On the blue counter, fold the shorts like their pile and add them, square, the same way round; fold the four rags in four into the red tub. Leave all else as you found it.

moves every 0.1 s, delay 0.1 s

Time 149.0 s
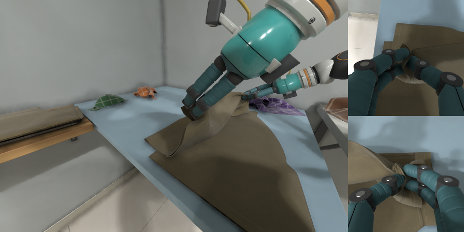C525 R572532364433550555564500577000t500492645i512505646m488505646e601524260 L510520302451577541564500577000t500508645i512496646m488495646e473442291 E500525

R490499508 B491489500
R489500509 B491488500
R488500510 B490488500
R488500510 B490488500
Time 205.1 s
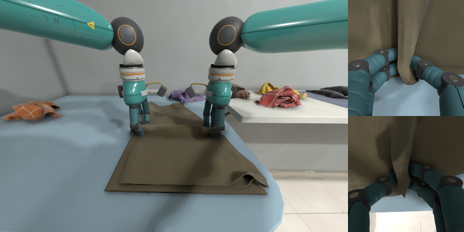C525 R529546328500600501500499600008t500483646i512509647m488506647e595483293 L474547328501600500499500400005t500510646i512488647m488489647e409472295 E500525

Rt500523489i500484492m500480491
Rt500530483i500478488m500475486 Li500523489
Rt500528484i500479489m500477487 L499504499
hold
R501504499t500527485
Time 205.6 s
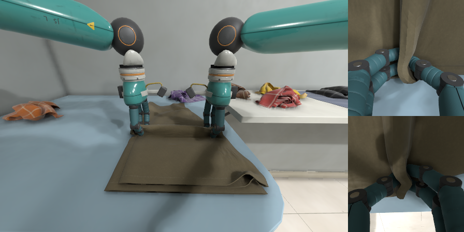C525 R528546328500600500500500600002t500486644i512507645m488503646e595483293 L474547328501600500499500400003t500509645i512488646m488489646e409473295 E500525

L499505500
hold
R501505499 L499504499
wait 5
R501504499
L499505500
hold
L499504499
hold
R501505499
hold
hold
R501504499
hold
hold
hold
R501498499 L499498499
R501490499 L499490500
R501480500 L500479500
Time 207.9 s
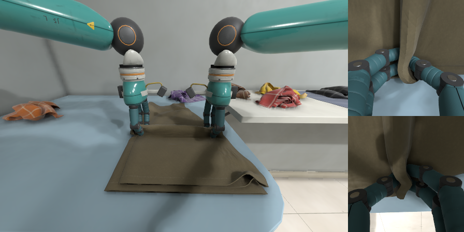C525 R528545328500600500500500600002t500486644i512506645m488503646e595483293 L474546328501600500499500400003t500509645i512488646m488489646e409472295 E500525

R501472501 L500471500
R501469500 L499469500500500501500
R500469500 L499469500
R500469501 L500469500
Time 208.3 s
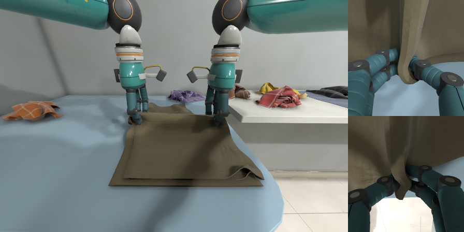C525 R529534327500600500500500600001t500486644i512505645m488503646e596477294 L474535328500600500499500400003t500509645i512489646m488489646e408466295 E500525

R501469501 L500469500
R501470500 L500469500
R500470500 L499469500
R500470500 L499469500
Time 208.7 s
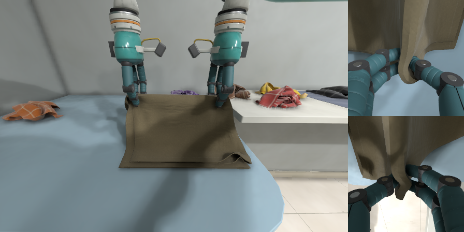C525 R529520328500600500500500600001t500486644i512505645m488503646e596471295 L474521328500600500499500400003t500509645i512489646m488489646e408460295 E500525

R501469502501501500500e499481501 L499469500
R501470504504501500500 L500470503504500500500
R501470505507500499500 L500470506508500500500
R500471506509499499500 L500470506509500500500
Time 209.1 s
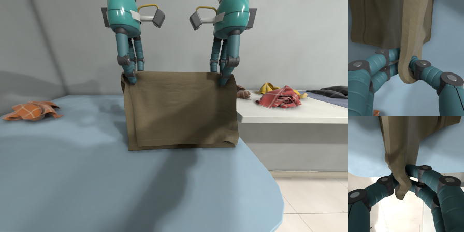C525 R529506328500600503501497600001t500486644i512505645m488503646e595463295 L474507329500600503499503400003t500509645i512489646m488489646e407453294 E500525

R500470507510500500500 L500470507509500500500
R500471507509500500500 L500471507509500500500e498482495
R501470507509500500500e502477496 L500470506509500500500
R501470507509500500500e503471494 L500469506509500500500
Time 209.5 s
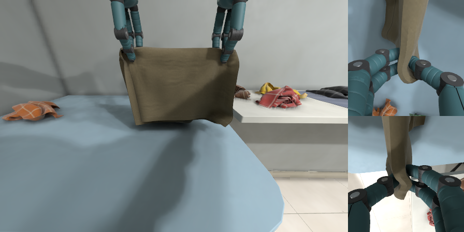C525 R529493332500599517501483599001t500486644i512505645m488503646e595456295 L474494332500599517499517401003t500509645i512488646m488489646e407445292 E500525

R500470507509500500500 L500470507510500500500
R500472507510500500500 L500471507510499500500
R500471508511500500500 L500470508510499500500
R500472511512500500500 L500472511511500500500
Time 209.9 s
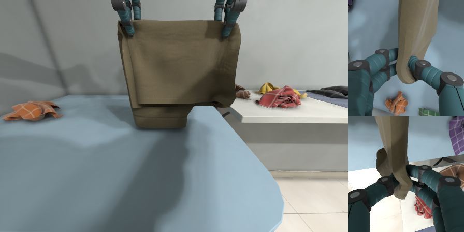C525 R529480335500595531501469595001t500486644i512505645m488503646e596446293 L474480335500595531500531405003t500509645i512488647m488489646e406439290 E500525

R500473513512500500500 L500473513513500500500
R500473514513500499500 L500473514514500500500
R501473514514500499500 L500473514514500500500
R501474514514499500500 L500473514514500500500
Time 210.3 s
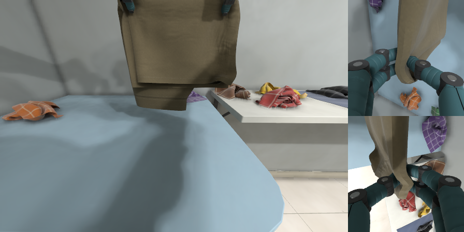C525 R529467341501588548501452588000t500487644i512505645m488503646e596442292 L475468341500588548499548412003t500508644i512488647m488489646e407434288 E500525

R501475514513499500500 L500474513513500500500
R500480511510500500500e501490496 L500479511511500500500t500474484
R500485507508500500500e500492497 L500485508508500500500
R500492504 L499493504504500500500
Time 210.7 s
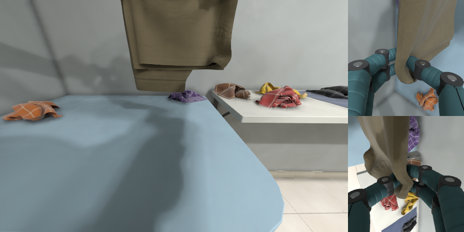C525 R529457347500577564500436577000t500487644i512505645m488503646e596438290 L475456347500577564499564423003t500508644i512488647m488488647e406431287 E500525

hold
L500499500
hold
hold
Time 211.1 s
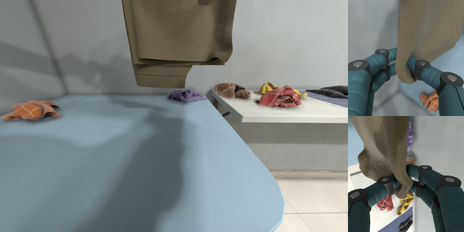C525 R529454348500575567500433575000t500487644i512505645m488503646e596437290 L475454349500575567499567425003t500508644i512488647m488488647e406430287 E500525

hold
hold
hold
hold
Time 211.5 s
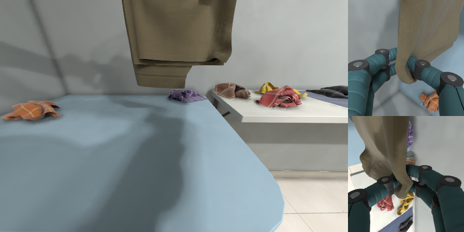C525 R529454348500575567500433575000t500487644i512505645m488503646e596437290 L475454349500575567499567425003t500508644i512488647m488488647e406430287 E500525

hold
hold
hold
B500500503
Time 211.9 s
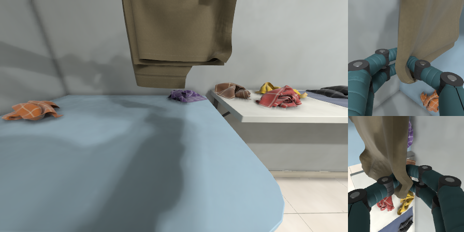C525 R529454348500575567500433575000t500487644i512505645m488503646e596437290 L475454349500575567499567425003t500508644i512488647m488488647e406431287 E500525

B499499508
B499498515
B499498522
B498497528
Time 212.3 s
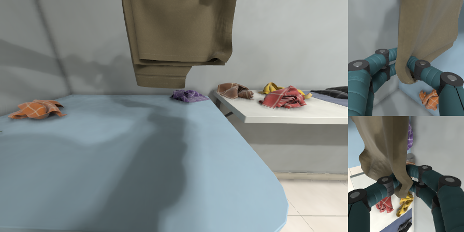C525 R528454348500575566500434575000t500487644i512505645m488503646e596437291 L474454348499575567500567425003t500508644i512488647m488488647e406431286 E500525

B498497534
B498496541
B497495547
B497495552
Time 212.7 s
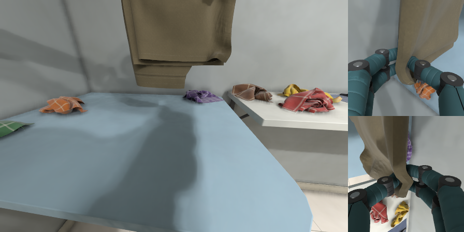C525 R527458345499575566499434575000t500487644i512505645m488503646e595440288 L472458345499575567500567425003t500508644i512488647m488488647e405434282 E500525

B497495557
B497494562
B496493567
B496493570
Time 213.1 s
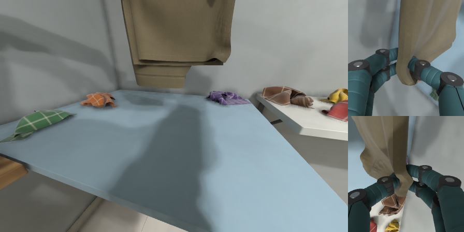C525 R526456347499575566499434575000t500487644i512505645m488503646e594438290 L471456346499575567501567425002t500508644i512489647m488488647e405432283 E500525

B496493573
B496492576
B496492579
B496492580
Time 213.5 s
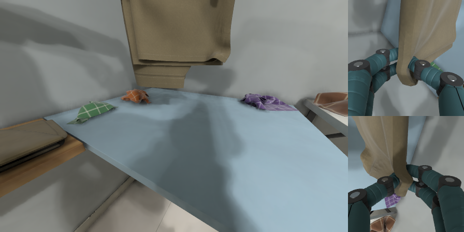C525 R527459349498575566498434575000t500487644i512505645m488503646e596442293 L472459348498575567502567425002t500508644i512489647m488489647e406435284 E500525

B496492582
B495492582
B495492583
B496492582
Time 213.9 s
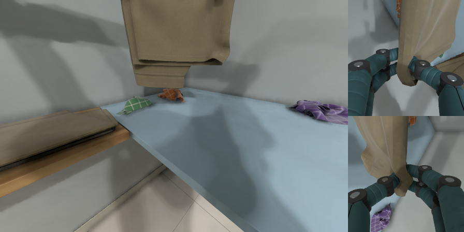C525 R525455347498575566497434575000t500487644i512505645m488503646e594438291 L471455345497575567502567425002t500508644i512489647m488489647e405431281 E500525

B496492581
B496492579
B496492577
B496493575
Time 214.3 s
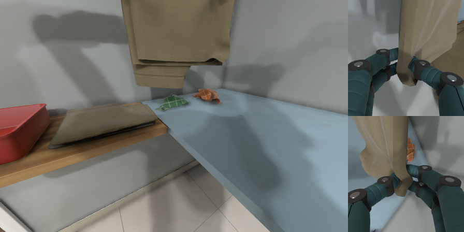C525 R529455351499575566499434575000t500487644i512505645m488503646e597437294 L475455350499575567501567425002t500508644i512489647m488489647e408431287 E500525

B496493572
B496493568
B496494564
B497494559
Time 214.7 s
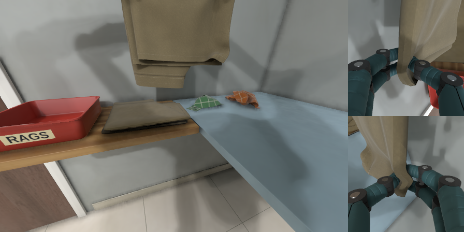C525 R525456345499575566499434575000t500487644i512505645m488503646e594439289 L471456345498575567501567425002t500508644i512489647m488489647e404432281 E500525

B497495554
B497495549
B497496543
B498496537
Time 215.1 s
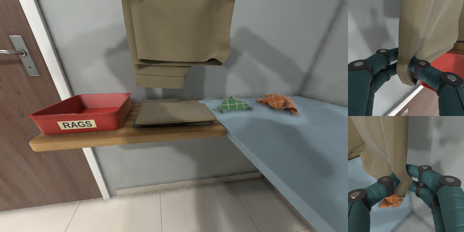C526 R527457347500575566500434575000t500487644i512505645m488503646e595439289 L473457347499575567500567425002t500507644i512489647m488489647e405433284 E500525

B498497531
B499498525
B499498518
B499499511
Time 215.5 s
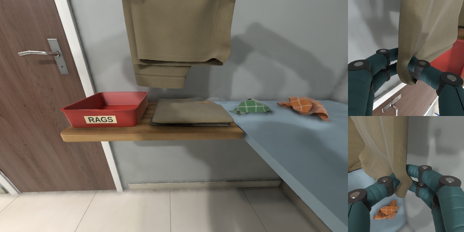C525 R529454347500575567500433575000t500487644i512505645m488503646e596437289 L475454346499575567500567425002t500507644i512489647m488489647e407430284 E500525

B500500505
hold
hold
hold
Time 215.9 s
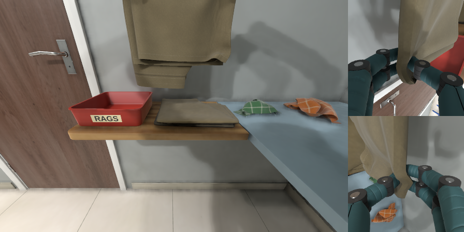C525 R526455340501575567501433575000t500487644i512505645m488503646e593438281 L472455341500575567499567425002t500507644i512489647m488489647e403431280 E500525

hold
hold
hold
R500500500 L500500500
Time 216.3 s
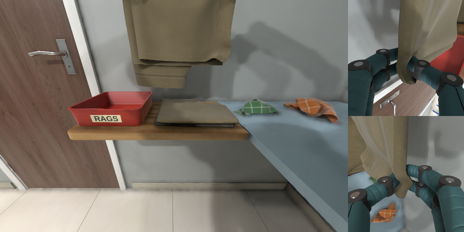C525 R526455340501575567501433575000t500487644i512505645m488503646e593438281 L472455341500575567499567425002t500507644i512489647m488489647e403431280 E500525

hold
hold
hold
hold
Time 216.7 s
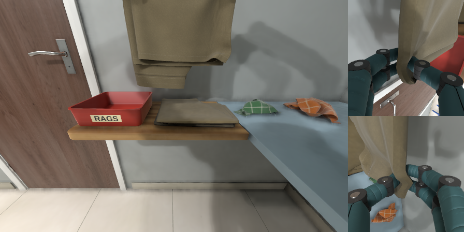C525 R526455340501575567501433575000t500487644i512505645m488503646e593438281 L472455341500575567499567425002t500507644i512489647m488489647e404431280 E500525

hold
hold
hold
hold
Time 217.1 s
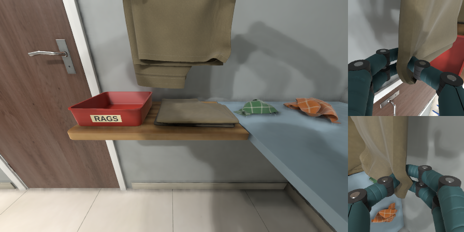C525 R526455340501575567501433575000t500487644i512505645m488503646e593438281 L472455341500575567499567425002t500507644i512489647m488489647e404431280 E500525

hold
hold
hold
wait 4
R503501504 L502501504
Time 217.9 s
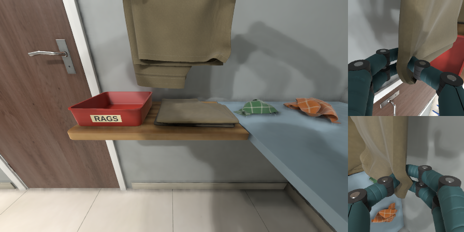C525 R526455340501575567501433575000t500487644i512505645m488503646e593438281 L472455341500575567499567425002t500507644i512489647m488489647e404431280 E500525

R506503509501500500500 L505503509501500500500
R510505514 L509505514
R512506517501499500500 L512505517502500500500
R513506519502499500500 L513506518502499500500
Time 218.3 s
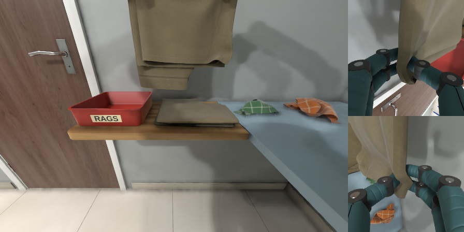C525 R529457345501574567501433574000t500487644i512505645m488503646e594439281 L475457345500574567499567426001t500507644i512489647m488489647e406432281 E500525

R513506519 L512506518502499500500
R513506519502500500500 L512506518
R513506519502500500500 L512506519502500499500
R513506519502499500500 L513506519502500499500
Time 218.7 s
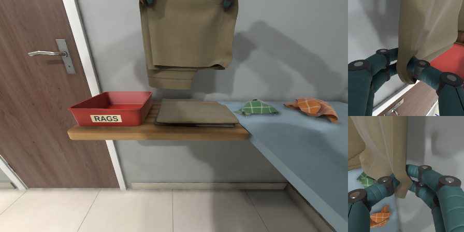C525 R535459353500572569501431572000t500487644i512505645m488503646e597442281 L481460354500572569499569428001t500507644i512489647m488489647e413434285 E500525

R513507519502499500500 L512506518502500500500
R513506519502500500500 L512506518502500500500
R512506519502500500500 L512506518502499500500
R511507519502499500500 L510506519502499500500
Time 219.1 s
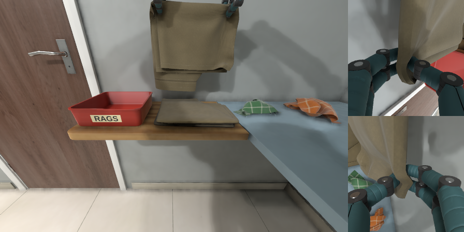C525 R541462362500570571501429570000t500487644i512505645m488503646e598446280 L486462362500571571499571429001t500507644i512489647m488489647e420436288 E500525

R509508519502499500500e500503501 L508507520502500500500
R504508520502500499500 L504508520502500499500
R500507521502500499500 L500509521503500499500
R499509521502500500500 L498509522503500500500
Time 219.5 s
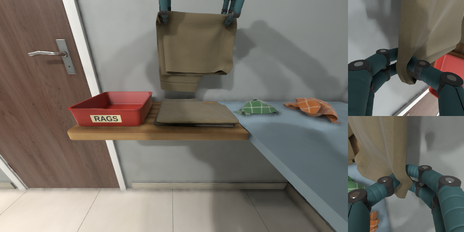C525 R543466371500569573500427569000t500487644i512505645m488503646e598448281 L489466371500569573500573431001t500507644i512489647m488489647e426439290 E500525

R499509522503500500500 L498508521
R500509522 L499508521502500500500
R500509521502500500500 L499509521503500500500
R499509521503500500500 L499509521
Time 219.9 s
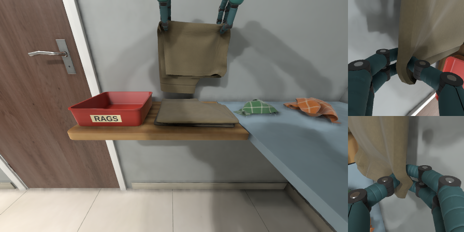C525 R543470381500567575500425567000t500487644i512505645m488503646e593451285 L489470381500567575500575433001t500507644i512489647m488489647e430443292 E500525

R500509520 L499508521502500500500
R500507517502499500500 L499507517502500500500
R500505512 L499505511
R500502506501500500500 L499502505
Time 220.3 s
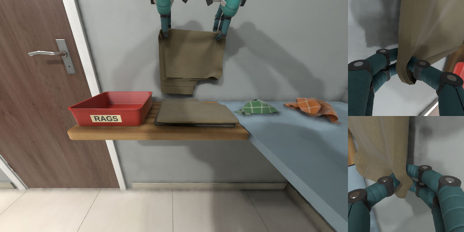C525 R543474389500565576500424565000t500487644i512505645m488503646e588454287 L489474389500565576500576435001t500507644i512489647m488489647e435446293 E500525

hold
L499499500
hold
hold
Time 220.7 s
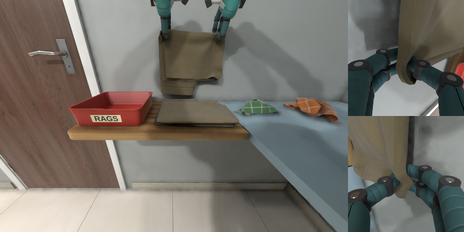C525 R543474390500564577500423564000t500487644i512505645m488503646e587454288 L489474390500565576500576435001t500507644i512489647m488489647e436447293 E500525

hold
hold
hold
hold
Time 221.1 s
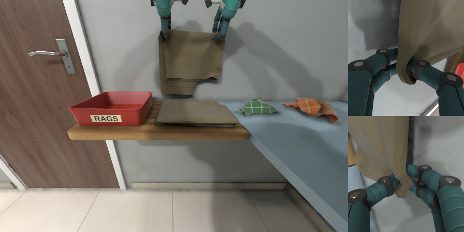C525 R543474390500564577500423564000t500487644i512505645m488503646e587454288 L489474390500565576500576435001t500507644i512489647m488489647e436447293 E500525

hold
hold
hold
hold
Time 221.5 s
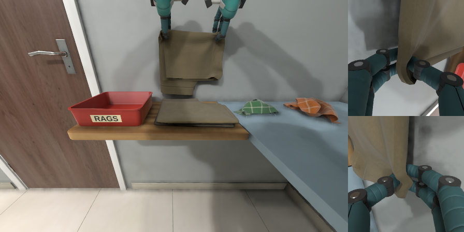C525 R543474390500564577500423564000t500487644i512505645m488503646e587454288 L489474390500565576500576435001t500507644i512489647m488489647e436447293 E500525

hold
hold
hold
hold
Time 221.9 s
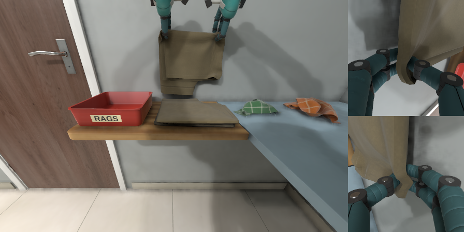C525 R543474390500564577500423564000t500487644i512505645m488503646e587454288 L489474390500565576500576435001t500507644i512489647m488489647e436447293 E500525

hold
hold
R501502500 L500502501
R502505502499500500500 L501505502
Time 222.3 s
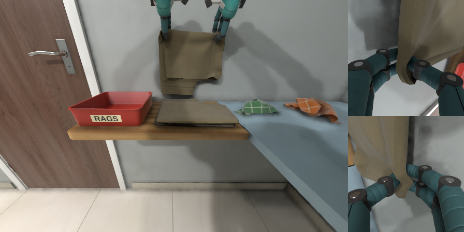C525 R543474390500564577500423564000t500487644i512505645m488503646e587454288 L489474390500565576500576435001t500507644i512489647m488489647e436447293 E500525

R503509503498500500500 L502509503499500499500
R503511503498500500500 L502511504498499499500
R503512501498500499500 L502511502
R503510498498500499500e502500499 L502509499498500500500
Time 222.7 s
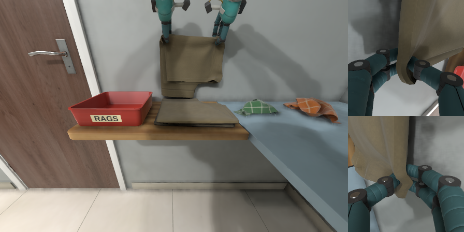C525 R544478391500566575500425566000t500487644i512505645m488503646e587456289 L490478391500566575501575434001t500507644i512489647m488489647e438448294 E500525

R502508494498499500500 L501508494
R501506490498499500500 L500507490498500500500
R501506488498500500500 L500506488498500500500
R501505487498500500500 L500505488498500500500
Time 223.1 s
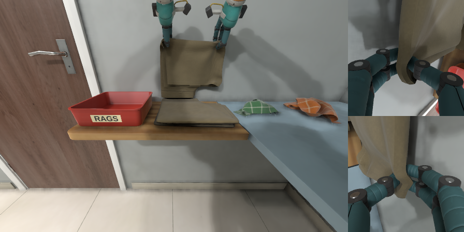C525 R544482388500569573499427569000t500487644i512505645m488503646e589456288 L490482388500568573501573432001t500507644i512489647m488489647e437450294 E500525

R501506487498500500500 L500506488498500500500
R501507488498500500500 L500506488498500500500
R501508490 L500508490
R501509492499500500500 L500510492499500500500
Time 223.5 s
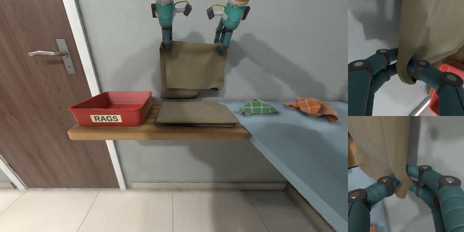C525 R544485383500570571499429570000t500487644i512505645m488503646e593458286 L490485383500570571501571430001t500507644i512489647m488489647e433450294 E500525

R501511493498500500500 L500511493498500500500
R500511493 L500511494
R501511494499500500500 L500512494499500500500
R501512494499500500500 L500512494499500500500
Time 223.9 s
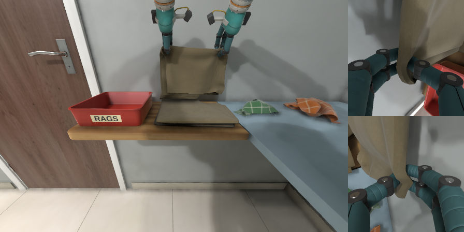C525 R544490380500572570500430572000t500487644i512505645m488503646e594459285 L490490380500571570501570429001t500507644i512489647m488489647e431451294 E500525

R501512494499500500500 L500511494499500500500
R500511494499500500500 L500511495499500500500
R500509495499500500500 L500509495499500500500
R501507496 L500506497
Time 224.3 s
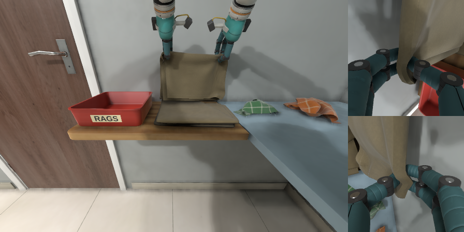C525 R545495378500573569500431573000t500487644i512505645m488503646e596462284 L491495378500572569500569428001t500507644i512489647m488489647e430454294 E500525

L500503498
hold
L499500500
hold
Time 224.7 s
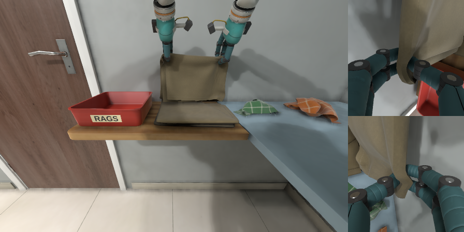C525 R545496377500573568500432573000t500487644i512505645m488503646e597462284 L491496377500573569500569427001t500507644i512489647m488489647e429454294 E500525

hold
hold
hold
hold
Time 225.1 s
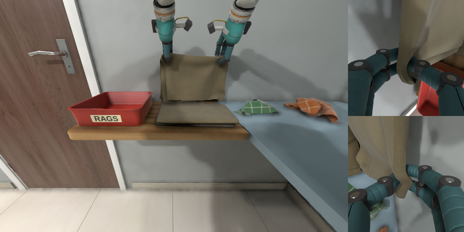C525 R545496377500573568500432573000t500487644i512505645m488503646e597462284 L491496377500573569500569427001t500507644i512489647m488489647e429454294 E500525

hold
hold
hold
hold
R500500500
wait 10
R499503499e500497500 L499503499
R498506499 L498506498499500500500
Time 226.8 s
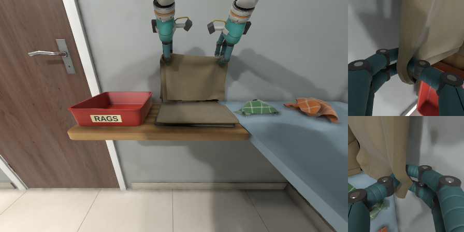C525 R545496377500573568500432573000t500487644i512505645m488503646e597462284 L491496377500573569501569427001t500507644i512489647m488489647e429454294 E500525

R497509497 L497510497
R497511494 L497511495
R498509490 L498509491500500501500
R500506487 L500505487
